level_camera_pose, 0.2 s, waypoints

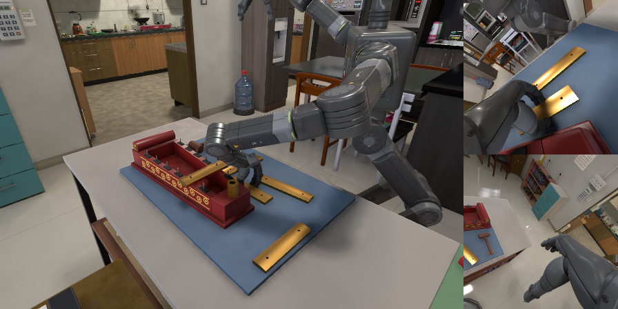R 91 55 1172, 0 100 0, -96 0 27, 96, tips 15 -12 123, 21 106 124, 4 106 125, -13 107 122, -28 104 102. L 47 506 696, 0 100 0, -71 0 -71, 33, tips 15 -23 124, 24 -71 125, 6 -71 124, -10 -40 63, -21 -39 57. Base. Camera 532, -1 49 87, 100 1 0
R523514543500600500404500527096t500500500i500500500m500500500r500500500l500500500 L512627424500600500429500429033t500500500i500500500m500500500r500500500l500500500 B500500500

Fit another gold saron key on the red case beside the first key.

L512625424500600500429500429018t505457482i497523493m499521492r500500498l501499498
